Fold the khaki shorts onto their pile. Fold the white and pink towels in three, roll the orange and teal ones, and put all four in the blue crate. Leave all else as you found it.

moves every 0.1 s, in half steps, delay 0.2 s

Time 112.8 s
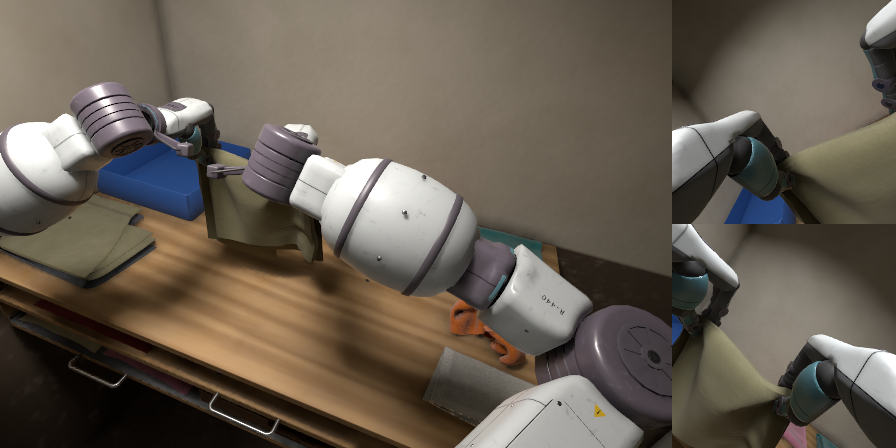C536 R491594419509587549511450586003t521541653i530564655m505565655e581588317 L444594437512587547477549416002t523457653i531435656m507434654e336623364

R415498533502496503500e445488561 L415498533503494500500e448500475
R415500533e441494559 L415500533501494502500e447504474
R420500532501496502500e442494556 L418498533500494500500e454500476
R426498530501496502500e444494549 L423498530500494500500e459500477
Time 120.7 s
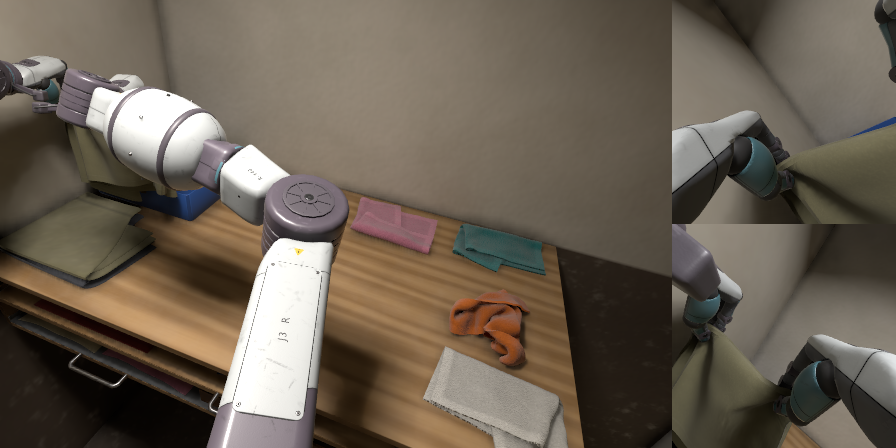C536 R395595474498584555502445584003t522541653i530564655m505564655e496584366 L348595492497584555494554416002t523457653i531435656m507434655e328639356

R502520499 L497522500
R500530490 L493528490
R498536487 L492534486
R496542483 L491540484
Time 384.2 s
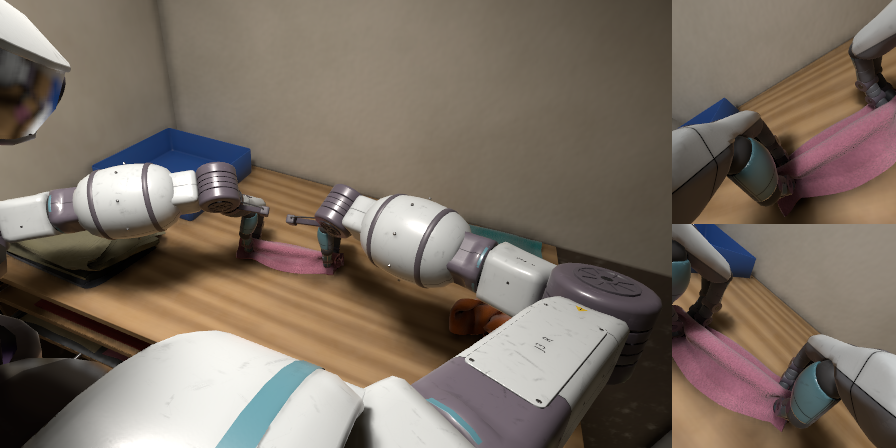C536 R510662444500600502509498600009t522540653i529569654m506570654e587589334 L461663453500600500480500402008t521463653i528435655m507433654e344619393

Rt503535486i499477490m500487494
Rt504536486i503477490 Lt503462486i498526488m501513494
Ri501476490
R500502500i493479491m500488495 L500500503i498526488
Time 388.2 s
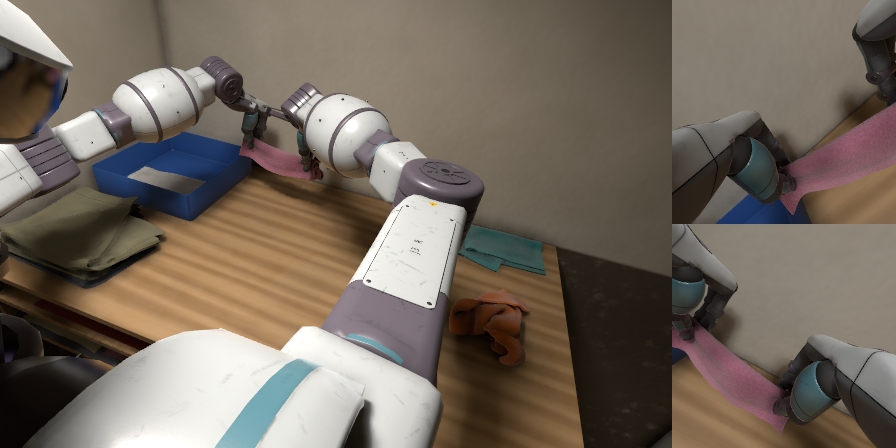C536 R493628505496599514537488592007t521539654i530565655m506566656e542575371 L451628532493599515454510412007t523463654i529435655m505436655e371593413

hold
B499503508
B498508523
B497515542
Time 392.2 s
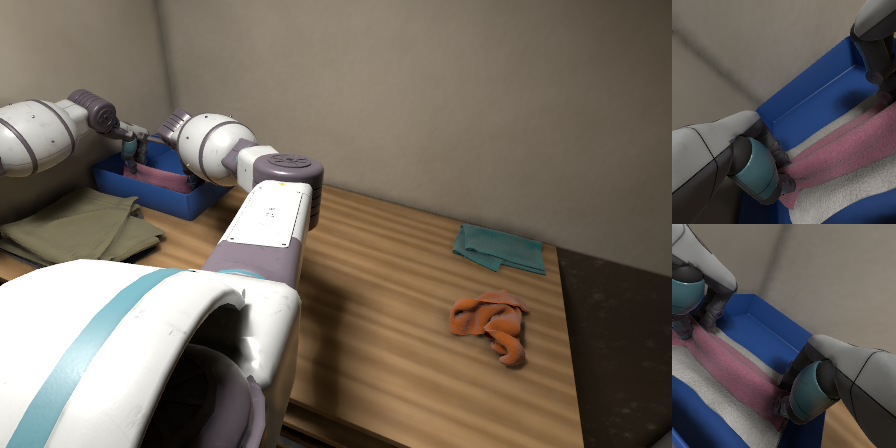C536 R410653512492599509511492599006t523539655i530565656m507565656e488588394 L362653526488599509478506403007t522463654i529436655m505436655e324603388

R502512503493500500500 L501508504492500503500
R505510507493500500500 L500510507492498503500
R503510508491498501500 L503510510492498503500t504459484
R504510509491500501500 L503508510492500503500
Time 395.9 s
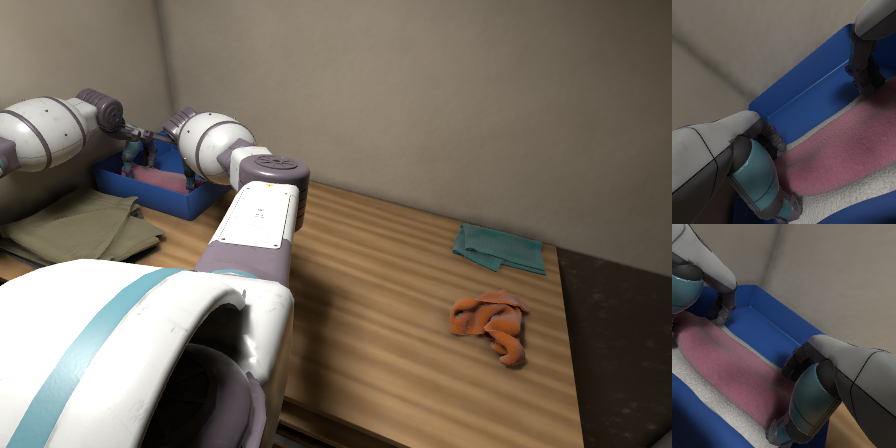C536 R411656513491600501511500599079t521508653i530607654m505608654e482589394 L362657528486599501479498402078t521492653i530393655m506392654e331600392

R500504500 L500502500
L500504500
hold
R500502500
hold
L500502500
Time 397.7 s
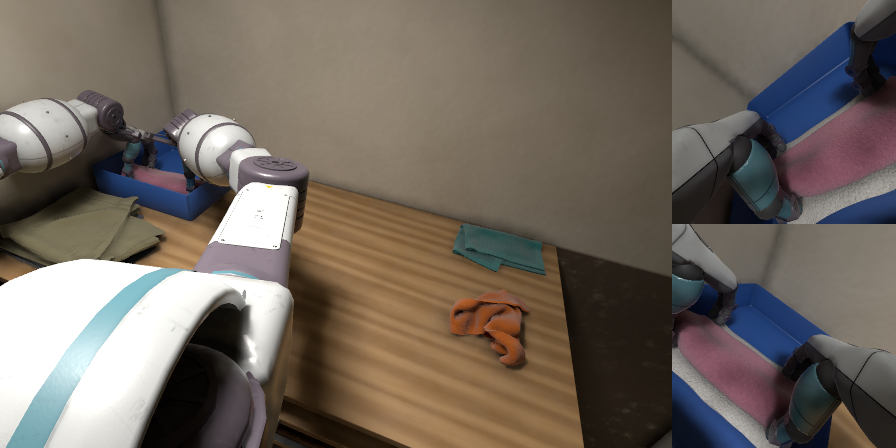C536 R410657513491600501511500599079t521508653i530607654m505608654e481590394 L363658528486599501479498402078t521492653i530393655m506392654e331600392

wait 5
R498500501
hold
hold
hold
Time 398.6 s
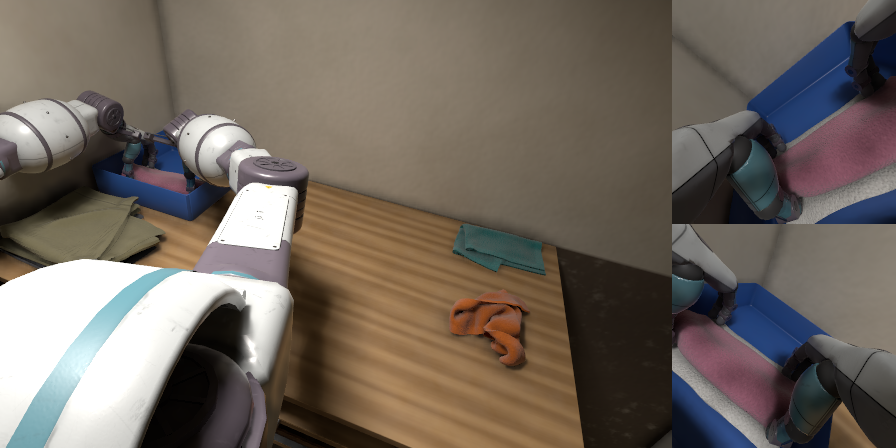C536 R410658513491600501511500599079t521508653i530607654m505608654e481590394 L363658528486599501479498402078t521492653i530393655m506392654e331601392

R500498500 L500498500
R500496500 L500494500
R500488500 L500488500
R500482500 L500482500
R500474500e508480504 L500474500
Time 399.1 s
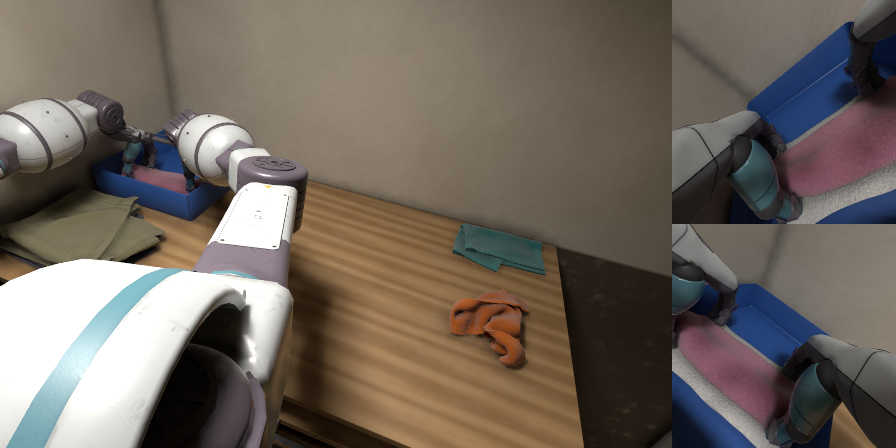C536 R410657513491600501511500599079t521508653i530607654m505608654e481590394 L363658528486599501479498402078t521492653i530393655m506392654e331600392

R500468500 L500466500
R502460499 L502460499
R505454497 L503456498502500499500
R513450494504500499500 L508450497504500499500
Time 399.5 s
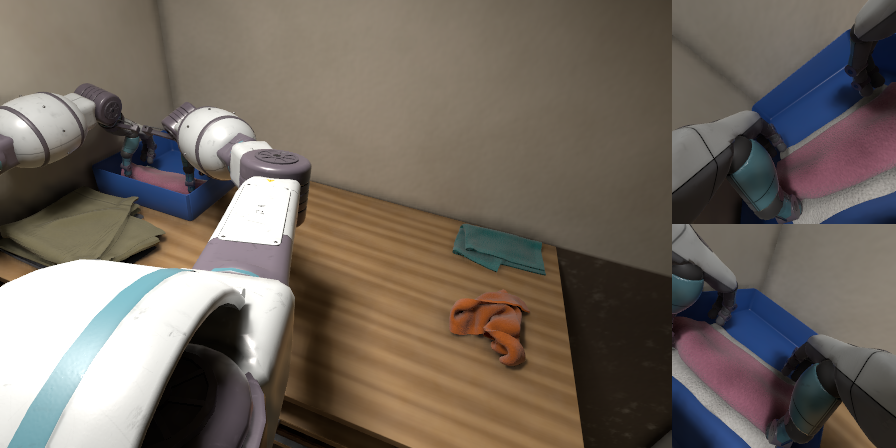C536 R410652513491600501511500599079t521508653i530607654m505608654e482586395 L362653528486599501479498402078t521492653i530393655m506392654e330599393

R519446492507500500500 L509446496506500498500
R520444491507500500500 L509444496506500498500
R520450491504500499500e540472498 L508448494506500498500
R514464492504500499500 L508462497504500499500
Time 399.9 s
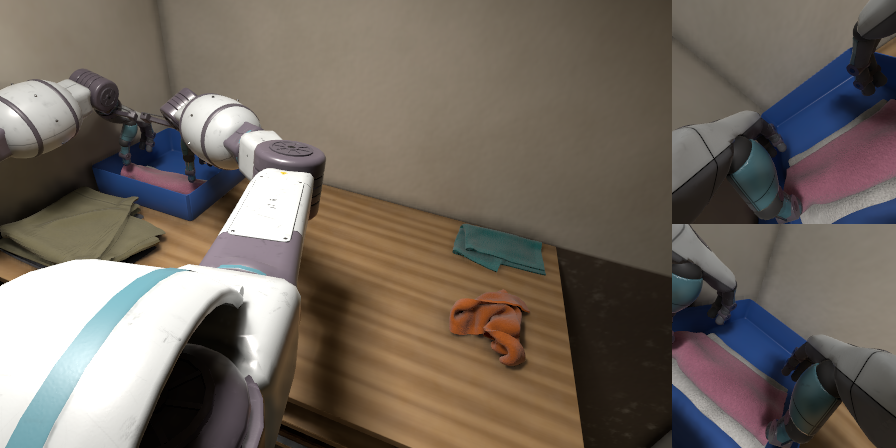C536 R412642512492600504511497599079t521508653i530607654m505608654e489582395 L364642527487599504479501402078t521492653i530393655m506392654e327596392

R510476497t500501500 L503476498
R503492498 L502492499502500499500
L500498500
hold
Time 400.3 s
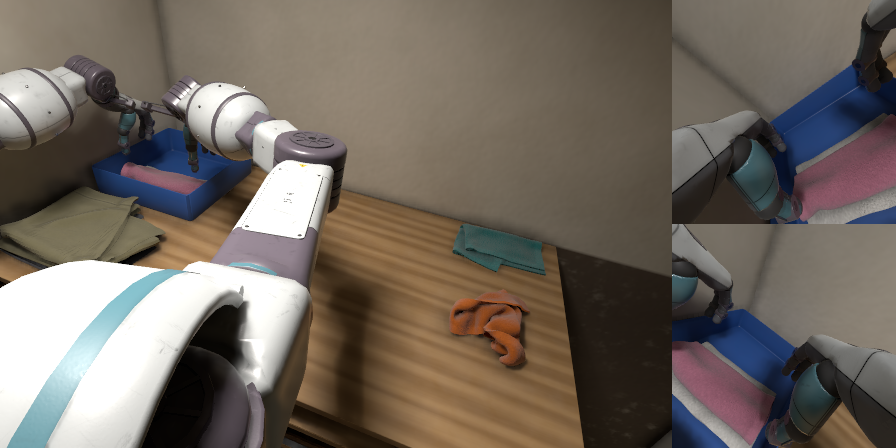C536 R416633511492599508511493599079t521508653i530607654m505608654e496578395 L365634526487599507479505402078t521492653i530393655m506392654e325594391

hold
R497502500497500500500 L499502498498500501500
R494508499496498501500 L496508498496500501500
R487516499493498500500 L492516496491500501500
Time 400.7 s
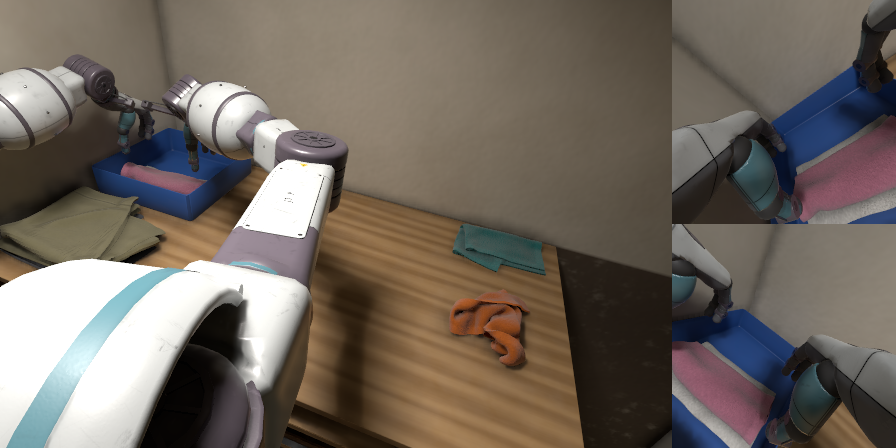C536 R416633511492599508511493599078t521509653i530607654m505608654e496578395 L365634527488599508479505402078t521492653i530393655m506392654e324595391

R483524500487496499500 L488524494490500503500e506492505
R479528498484496499500 L487530492488500504500
R480532497486498500500 L484534492487500502500
R482536496486498500500 L490538493487500502500
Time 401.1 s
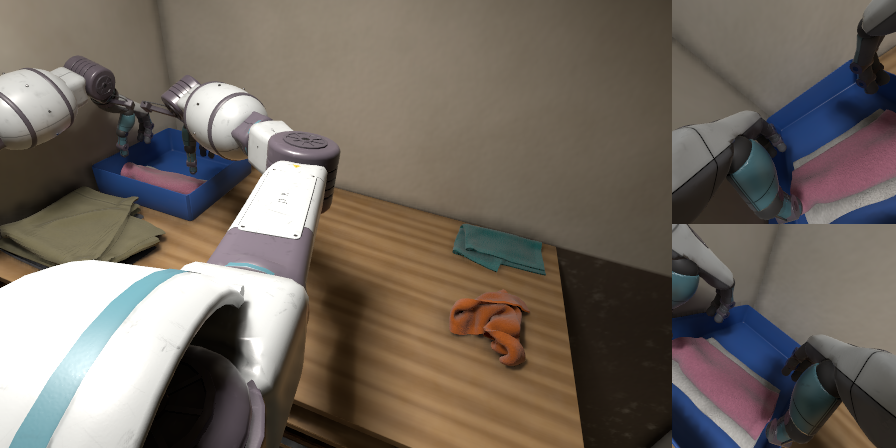C536 R414636510492600502509499600078t521509653i530607654m505608654e492579395 L364636525486599503479500402078t521492653i530393655m506392654e325594392

R489536498488498501500 L494538495488500504500
R494536499490498500500 L498538497490500503500
R499538498493500500500 L498538497491500501500
R497536500493500500500 L499536498494500502500
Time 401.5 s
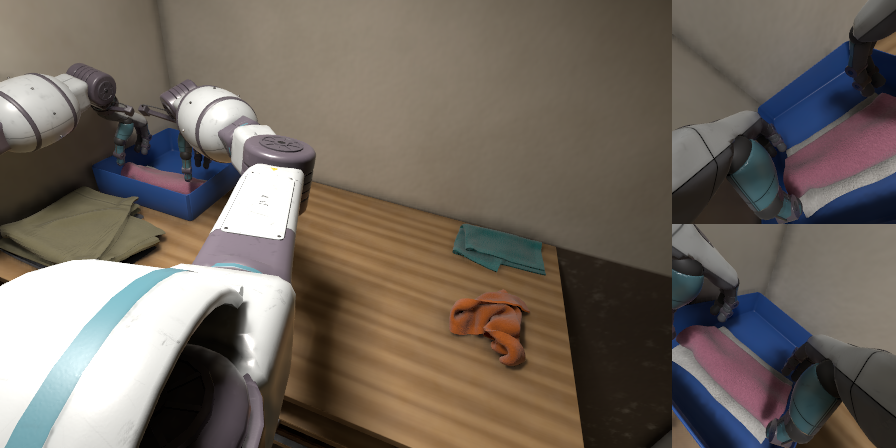C536 R410643509492599491507510599078t521509653i530607654m505608654e483582395 L361644523484599494479491403078t521492653i530393655m506392654e329594393

R498530501 L499530498495500503500
R499522498497500500500 L499522498497500502500
R502514499 L500514500
hold
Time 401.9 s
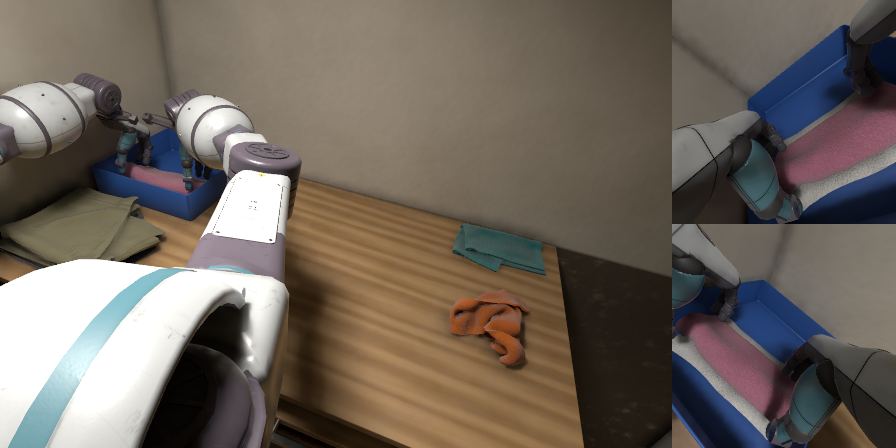C536 R410651509492599486507515599078t521509653i530607654m505608654e477585395 L361652523483598489479485403078t521492653i530393655m506392654e333595395

R500502500
hold
hold
hold
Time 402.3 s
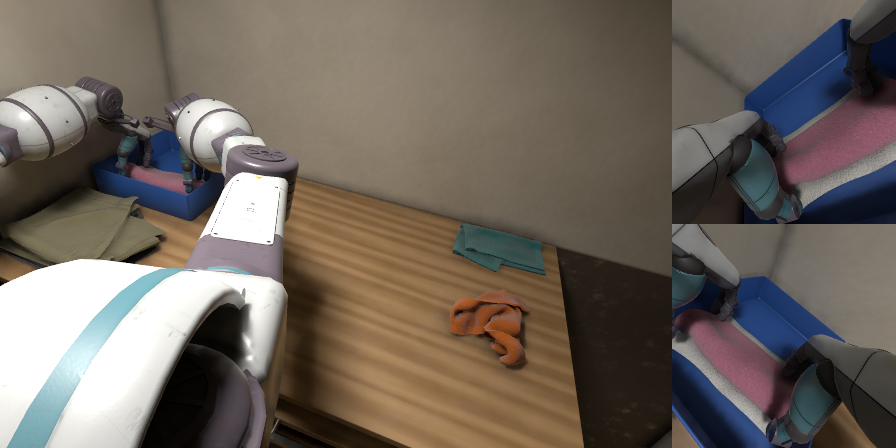C536 R410653509492599485507515599078t521509653i530607654m505608654e476586394 L361653523483598488479485403078t521492653i530393655m506392654e334596395

hold
R501500502 L500502500
R501504502 L500504500
R500508500 L500508500
R499512498 L500512500
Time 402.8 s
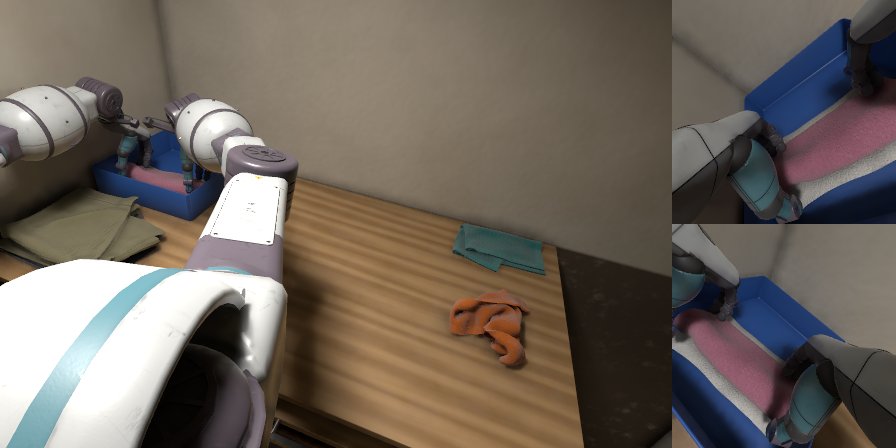C536 R410653509492599485507515599078t521509653i530607654m505608654e476586394 L361654523483598488479485403078t521492653i530393655m506392654e333596395

R500512500 L500512500
R500512500 L500512500
R500510500 L500508500
R500508500e498496501 L500506500
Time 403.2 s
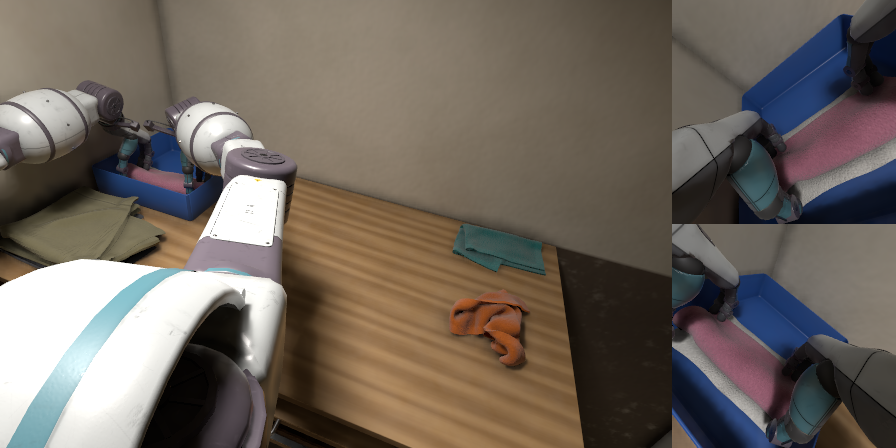C536 R410655509492599485507515599078t521509653i530607654m505608654e476587394 L361656523483598488479484403078t521492653i530393655m506392654e334597395

hold
Rm501500501
hold
Ri501500501
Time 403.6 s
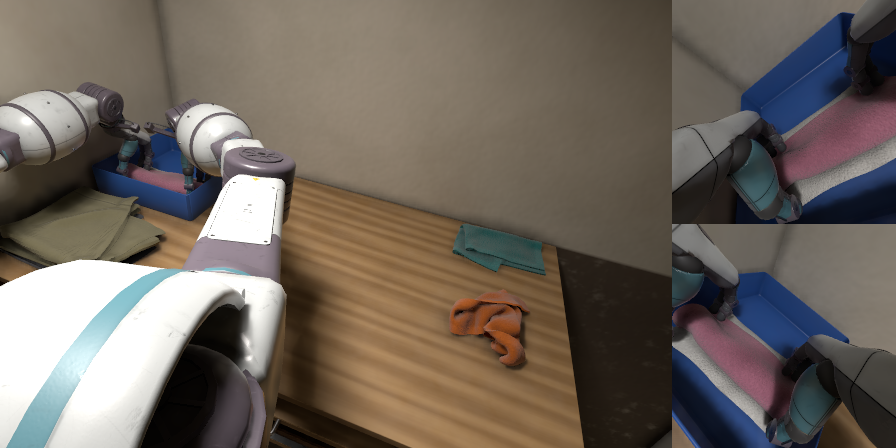C536 R410656509492599485507515599078t521509653i530607654m506607654e475587394 L361657523483598488479485403078t521492653i530393655m506392654e334598394

hold
L501502502
Ri500501500m500501500 L502502503
R501502504 L502502506
R502502506m499501500 L503500508
R501502509 L503500510
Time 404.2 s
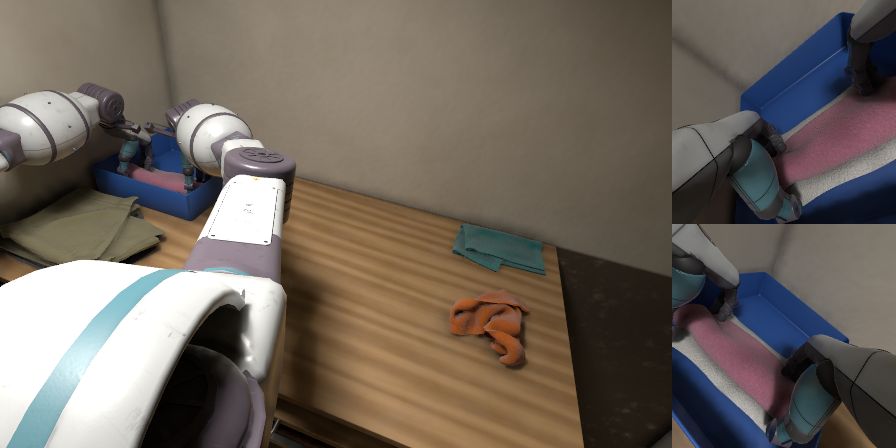C536 R410656509492599486507515599078t521509653i530607655m506607655e476587394 L361657523483598488479485403078t521492653i530393655m506392654e334598395

R504502509 L503500510
R504502509 L504502512
R507502510 L505502511
R504502509i499500499 L507502510
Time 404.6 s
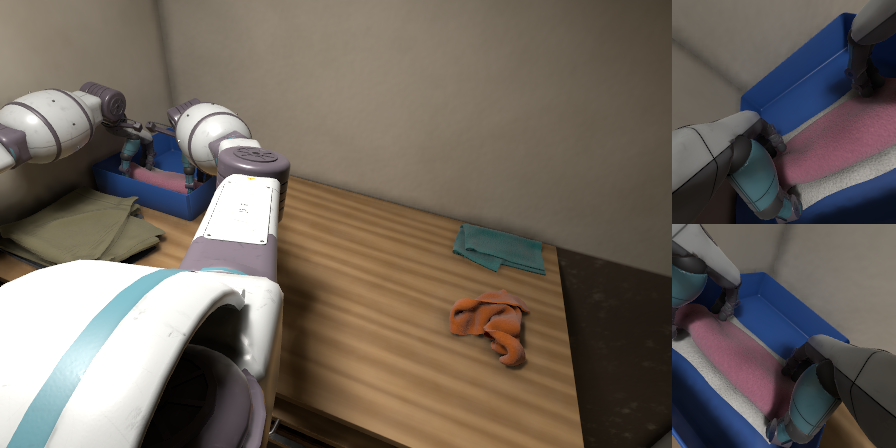C536 R410656511492599485507515599078t521509653i530607655m505607655e473586394 L362657525483598488479485403078t521492653i530393655m506392654e337597396

R503502508 L503502508
R501502504 L502502506
L501500504
R501500502m500502500 Li500499499
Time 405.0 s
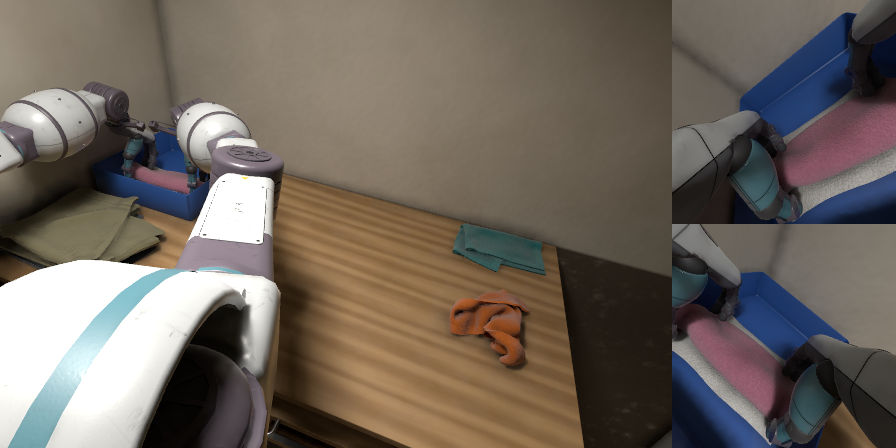C536 R411657512492599485507515599078t521509653i529607654m505607655e470586394 L363657527483598488479484403078t521492653i530393655m506392654e341595397

hold
Rm501502500
Li500499500
Ri500501501
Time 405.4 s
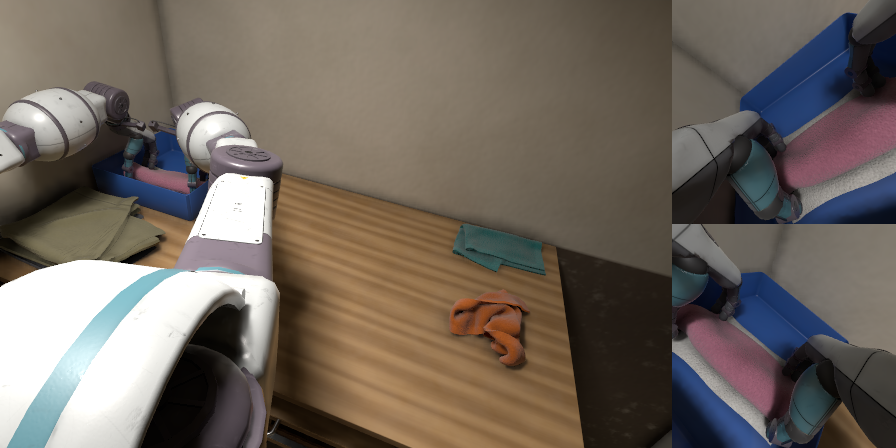C536 R411656512492599485507515599078t521509653i529607654m506608654e470586394 L363657527483598488479485403078t521491653i530393654m506392654e342595398

Li500500501
R500498500503500500500t500504500i501495500m500497500 L501498502502500499500t500496500i500506500m500503500
R500494500t500506500i501496500m500495500 L500494500t500494500i500507500m500505500
R500484500503500500500i500496500 L500484500504500499500
R499472498504500499500t500505500i500495500m499495500 L500472500506500498500t500495500i500505500m500505500
R500466497506500498500t500504500m499495500 L498466497506500498500t500496500i500505500m500505500
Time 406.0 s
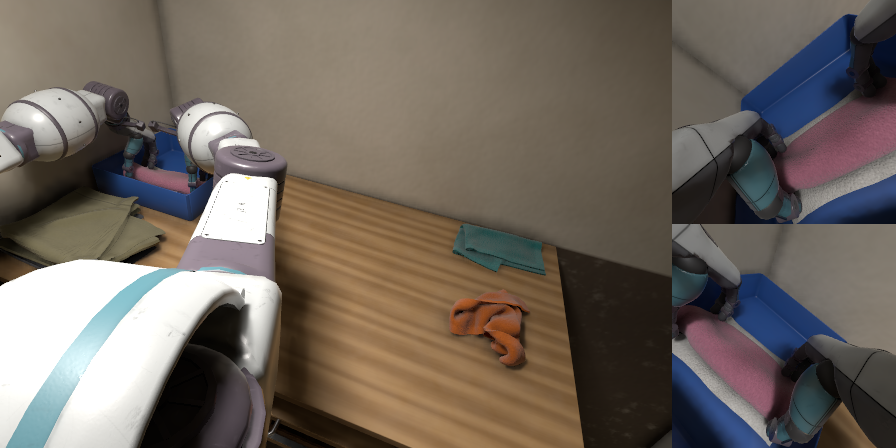C536 R411656512492599487507514599075t521510653i530606655m506607654e472586394 L363657527483598489479485403075t521490653i530395654m506394654e341595397

R499472496507500500500t500504500i500495500m500495500 L498470497506500498500t500496500i500505500m500505500e470492492
R498478497506500501500t500504500i500495500m500495500 L500478497506500498500t500496500i500505500m500505500
R502486499506500501500t500504500i500495500m500495500 L499484498504500499500t500496500i500504500m500505500
R499486498506500501500i500495500m500495500 L500488500504500499500t500496500i500504500m500505500
